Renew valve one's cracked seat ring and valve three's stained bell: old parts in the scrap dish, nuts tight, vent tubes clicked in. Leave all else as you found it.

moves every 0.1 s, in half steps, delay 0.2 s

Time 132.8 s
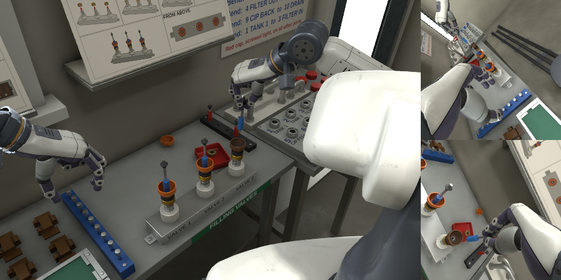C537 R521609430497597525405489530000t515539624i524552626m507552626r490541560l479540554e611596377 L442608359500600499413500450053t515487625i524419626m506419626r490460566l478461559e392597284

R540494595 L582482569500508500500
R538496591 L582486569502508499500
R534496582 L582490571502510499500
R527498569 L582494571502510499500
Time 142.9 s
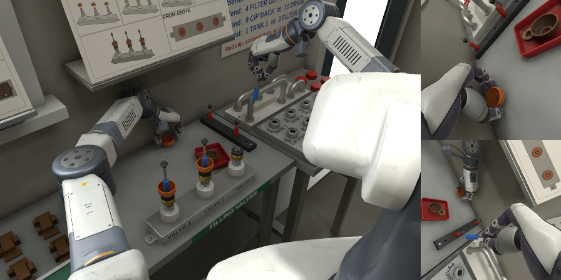C537 R533608461497597525405489530000t515538625i523547624m506552626r490541560l478540555e597591379 L464665464486598514426500433040t515481625i523425626m506426625r490459566l478461559e441610363

Lt500500499i500501500m500505500
Lm500505500
Lt501494499i500504499m500501499
Lt501488499i500506499m500502499r500500498l501500498
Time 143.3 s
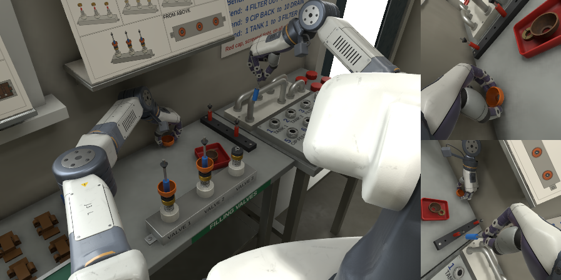C537 R533608461497597525405489530000t515538625i523547624m506552626r490541560l478540555e597591379 L464665464486598515426500433036t515481624i523428626m506430626r490459566l478461559e441610363

Lt500491499i500505499m500501499r500500497
Lt500491499m500503499l501500497
L500490500i499506499r500500497
L502472499m500504499r500500497l500500498
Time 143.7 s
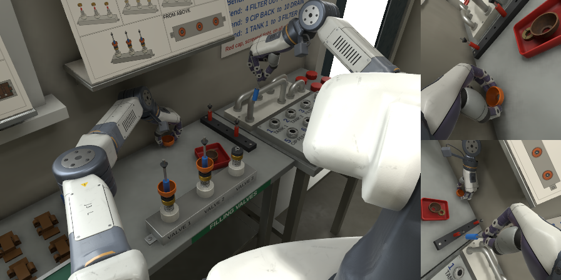C537 R533608461497597525405489530000t515538625i523547624m506552626r490541560l478540555e597591379 L464665464486598515426500433034t515479624i524429626m506430625r490459563l479461557e441610363

L515458489500504500500t501490499l500500498
L539454469500510500500t501490498r500500497l500499498
L561464448500518500500l500499498
L576476435500522500500r499499497l500499498e460480479
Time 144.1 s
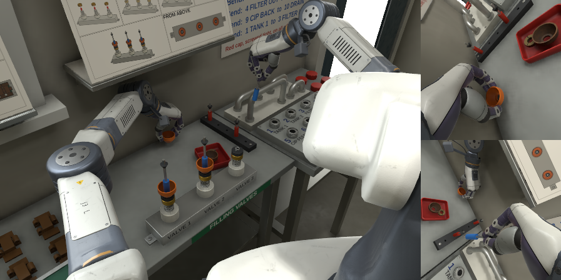C537 R533608461497597525405489530000t515538625i523547624m506552626r490541560l478540555e597591379 L467659463487598515425500434034t515479625i524429626m506430625r491459560l479460555e439607363

L586480427500524500500t501489498i499507498m500504498l500499498
L589474429500524500500t501488498m500505498r500499498l500499498
L587464429500524500500r500499498
L582450433499524498500
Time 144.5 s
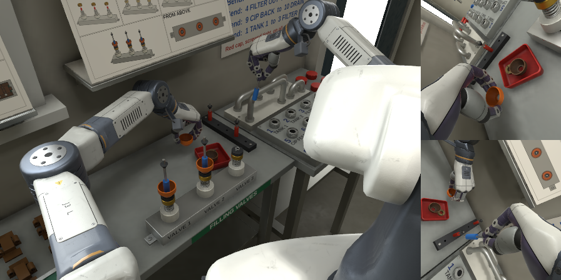C537 R533608461497597525405489530000t515538625i523547624m506552626r490541560l478540555e597590379 L482653450489598517416500446034t515479624i524429625m506430625r490459557l478459552e431603358

L579442436498524499500r500499499e498470501
L575436439498524499500e505464503
L574430442498522501500
L569428445500520500500
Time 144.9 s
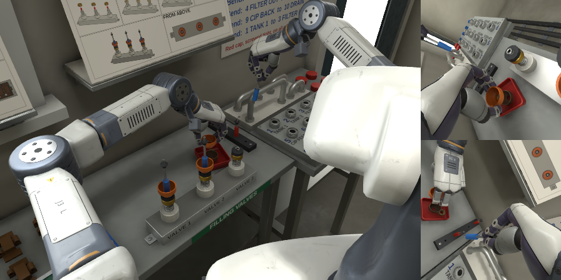C537 R533608461497597525405489530000t515538625i523547624m506552626r490541560l478540555e597590379 L500642436492598519408500462034t515479624i524429625m506430625r490458556l478458551e429599357

L559442453500518500500
L550466459499516498500
L534494473498512499500
L515520487
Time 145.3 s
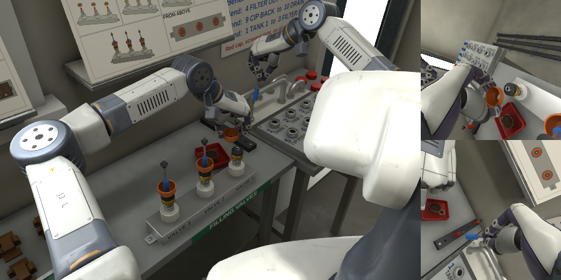C537 R533608461497597525405489530000t515538625i523547624m506552626r490541560l478540555e597591379 L513630425494598520403500475034t515479624i524429625m506430625r490457556l478458551e431592358

L505526496
L500518500500500500500
L500504500
hold
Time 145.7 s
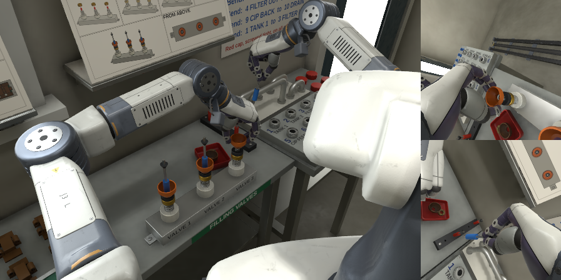C537 R533608461497597525405489530000t515538625i523547624m506552626r490541560l478540555e597591379 L517632422495598519402500479034t515479624i524429625m506430625r490457556l478458551e432594359

hold
L499504502496500499500
L497510503493500498500
L499514502
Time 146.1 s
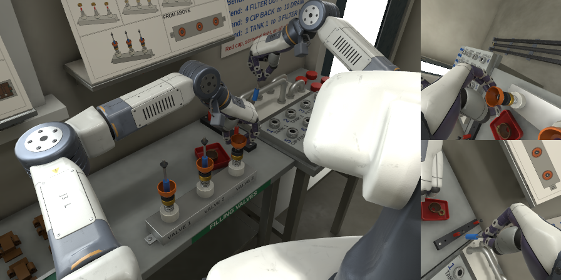C537 R533608461497597525405489530000t515538625i523547624m506552626r490541560l478540555e597591379 L516633422496598519402500479034t515479624i524429625m506430625r490457556l478458551e432594359

L500514500t502491498i500505499m500503499
L500510500t501497500i500502500m500501500
Lt500501500i500499500m500499500
Lt499503500i500497500m500497500
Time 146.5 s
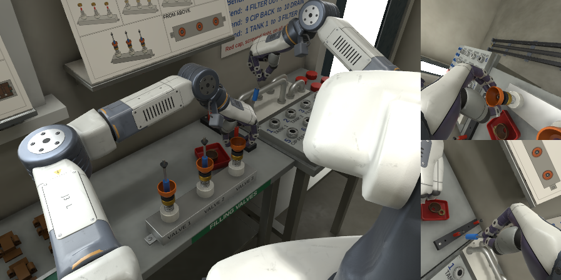C537 R533608461497597525405489530000t515538625i523547624m506552626r490541560l478540555e597591379 L516635422496599517402500479034t515479624i524429625m506430625r490457556l478458551e433596359

Lt499505500i500495500m500495500
Lt500508500i500491500m500490500r500500503l500500503
Lt500506500i500493500m500492500r500501504l500501503
Lt500503500r500502507l501502506
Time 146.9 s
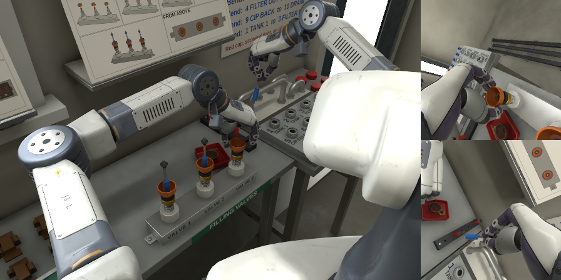C537 R533608461497597525405489530000t515538625i523547624m506552626r490541560l478540555e597591379 L516636423496599517402500479043t515483625i524425625m506426625r490457556l478458551e432596359

Lr500501504
Lr500500504l500500503
Lr500500502l500500502
Lr500500502
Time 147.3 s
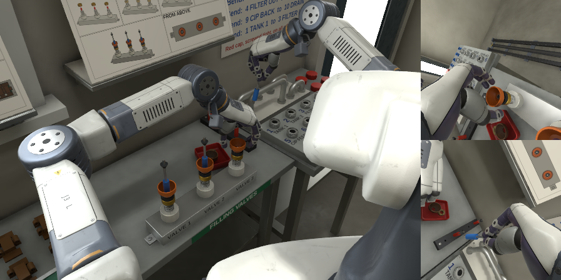C537 R533608461497597525405489530000t515538625i523547624m506552626r490541560l478540555e597591379 L516636423496599517402500479053t515488625i524419625m506419625r490459563l479461557e432596359

Lr500500502
Ll500500501
Lr500501501
hold
L500490500
L499472498
R498500492 L493448490498500501500e494470494
R492500480501500498500 L480428475496500499500e480460483
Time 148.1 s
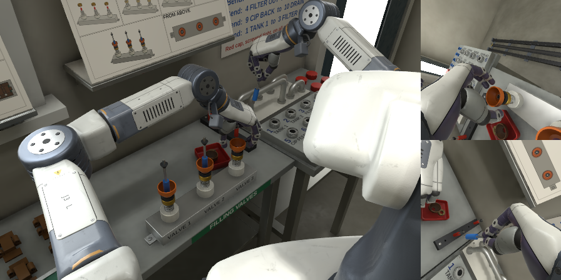C537 R533608461497597525405489530000t515538625i523547624m506552626r490541560l478540555e597591379 L516634423496599517402500479053t514488625i524419625m506419625r490460566l478460559e433595359

R484498461503500495500 L464414459496500499500
R474498441504500493500e538502495 L454412447493500498500
R466498423506500492500e544502493 L447420437493500498500
R459500408505500490500e537494493 L440436428491500499500
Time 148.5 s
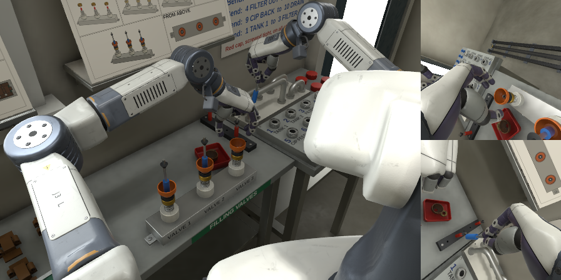C537 R531608457499597526405491530000t515538625i523547624m506552626r490541560l478540555e600592379 L512622418497599515402500479053t514488625i524419625m506419625r490460566l478460559e429589356

R457500402505500490500 L434456422491500499500
R457498400507500489500 L429472417491500499500
R459500408505500490500 L426490416491500499500
R465506419503500491500 L425500412492500500500
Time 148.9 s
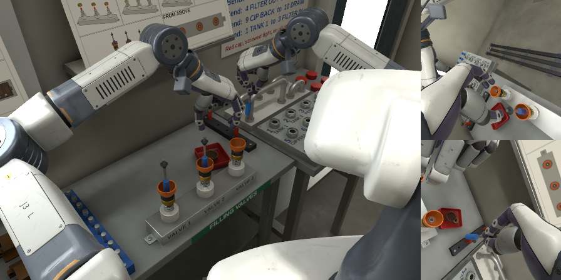C537 R524608439505595530405496530000t515538625i523547624m506552626r490541560l478540555e608591377 L500608403498600510402500479053t514488625i524419625m506419625r490460566l478460559e418584346

R474518443502500493500 L427510412492500500500e438518412
R486536467 L427518414493500498500e444516406
R493544485 L430520417493500498500
R499538496500500500500 L434518422494500500500
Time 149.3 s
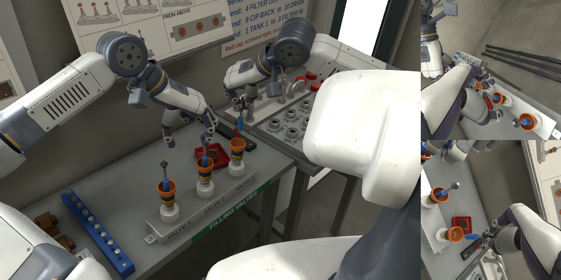C537 R517609423511593534405501530000t515538625i523547624m506552626r490541560l478540555e608589377 L485607385499600505402500479053t514488625i524419625m506419625r490460566l478460559e405587330

R501526502 L444516434494500500500
L460512452494500500500
R500502500 L477508474
L491504490
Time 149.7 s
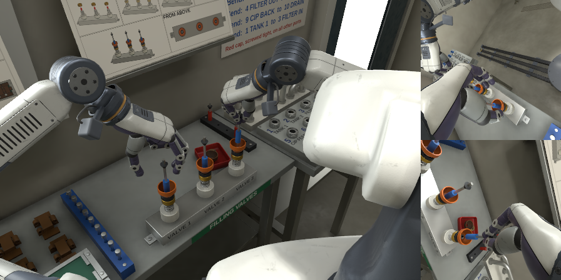C537 R516617421512593534405501530000t515538625i523547624m506552626r490541560l478540555e609593377 L472611369500600501402500478053t514488625i524419625m506419625r490460566l478460559e396592311

hold
hold
hold
R499502498
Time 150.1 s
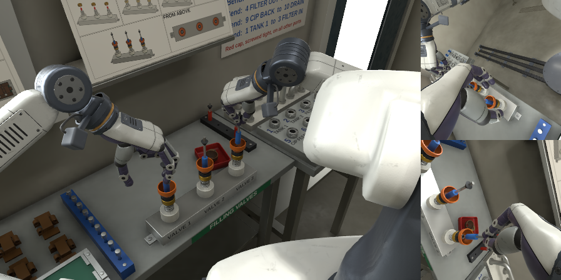C537 R516617421512593534405501530000t515538625i523547624m506552626r490541560l478540555e609594377 L469612365500600499402500479053t514488625i524419625m506419625r490460566l478460559e394593307

R501504498
R500506500
R501506502
R499508502
R499508502
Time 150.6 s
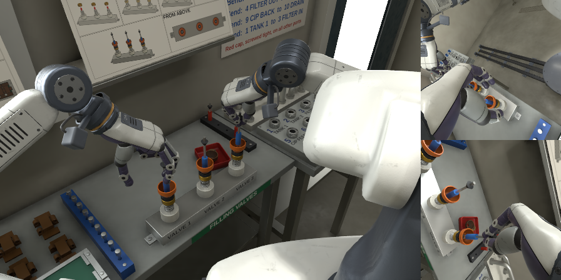C537 R516618421512593534405501530000t515538625i523547624m506552626r490541560l478540555e610594377 L469612365500600499402500478053t514488625i524419625m506419625r490460566l478460559e394593307

R499510502
R500512500
hold
hold
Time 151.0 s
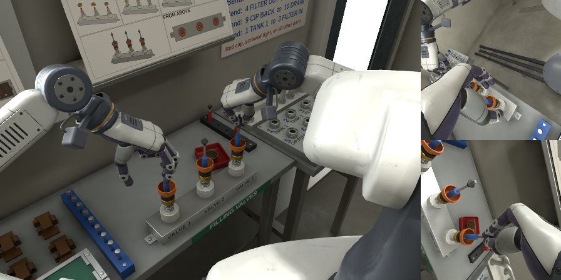C537 R516619422512593534405501530000t515538625i523547624m506552626r490541560l478540555e609595377 L469612365500600499402500478053t514488625i524419625m506419625r490460566l478460559e394593307

hold
R500502500
R500504500t501503499i501505501m500500499r500500501l501500501
Rt501496500i502512502m500508500r500499503l500500502
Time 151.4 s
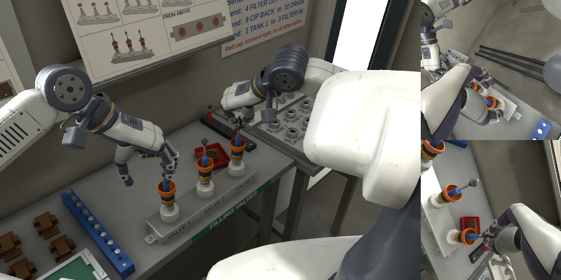C537 R516620421512593534405501530000t515538625i523547624m506552626r490541560l478540555e610595377 L469612365500600499402500478053t514488625i524419625m506419625r490460566l478460559e394593307

Rt500492500i501517501m500511500r500498504l500500503
Rt500491500i501512500m500510500l500500502
Ri500511499r500500502l500500502
Ri500505499r500500502
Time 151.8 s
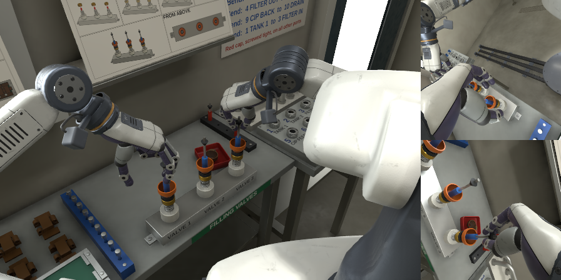C537 R516621421512593534405501530011t515533625i524557627m506561625r490540564l478540557e610596377 L469612365500600499402499478053t514488625i524419625m506419625r490460566l478460559e394593307

Ri500503500r500501501
Rl501499501
hold
R501496502492500502500m500499500
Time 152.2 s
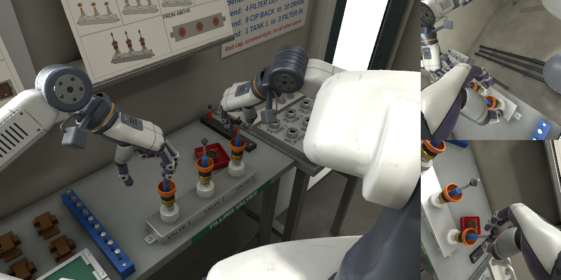C537 R516621421512593534405501530021t515529624i524564625m506565626r490540566l478540559e610596377 L469612365500600499402499478053t514488625i524419625m506419625r490460566l478460559e394593307

R503490503483500505500
R504486505476500510500
R502484506474500510500
R502484508472500511500e489494504
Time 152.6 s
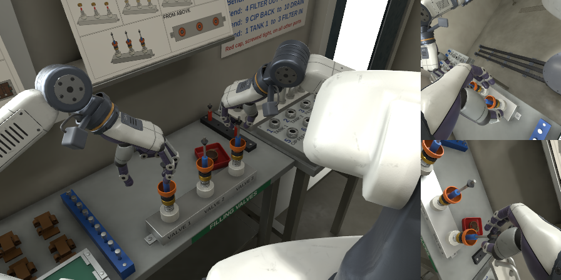C537 R516620422509596526405501530021t515529624i524565625m506564626r490540566l479539559e609596377 L469612365500600499402500478053t514488625i524419625m506419625r490460566l478460559e394593307

R502486506471500509500 Le499498498
R504488505475500508500
R503492503481500506500
hold
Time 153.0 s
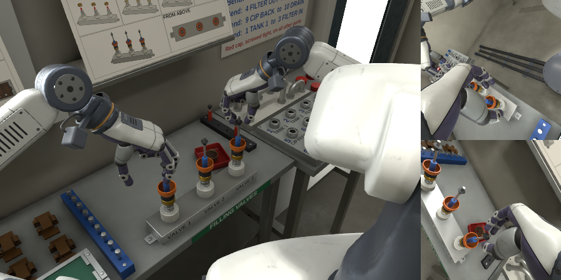C537 R516617422502600507405500530020t515529624i524565625m506564626r490540566l479539559e607596378 L469612365500600499402499478053t514488625i524419625m506419625r490460566l478460559e394592307

R500498500496500501500
hold
Rt500505500i500495500m500495500
hold
